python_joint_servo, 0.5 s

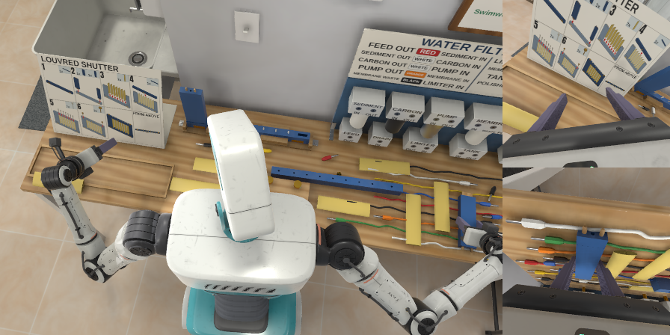R joints 139 137 -110 83 -100 73 -45, 242 -731 802, 61 -9 -79, 14 99 0, 49. L joints -11 32 57 127 63 -98 17, 376 498 914, 70 -6 -71, 34 -85 41, 96. Torso joints 306. Base. Camera -210 -33 2106, 42 2 -91, 7 -100 0
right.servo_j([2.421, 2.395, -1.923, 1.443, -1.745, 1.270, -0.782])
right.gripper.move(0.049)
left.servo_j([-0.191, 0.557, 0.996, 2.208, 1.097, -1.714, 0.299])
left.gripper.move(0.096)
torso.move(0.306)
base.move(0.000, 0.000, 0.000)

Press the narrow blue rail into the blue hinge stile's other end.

right.servo_j([2.388, 2.368, -1.858, 1.500, -1.738, 1.330, -0.728])
right.gripper.move(0.038)
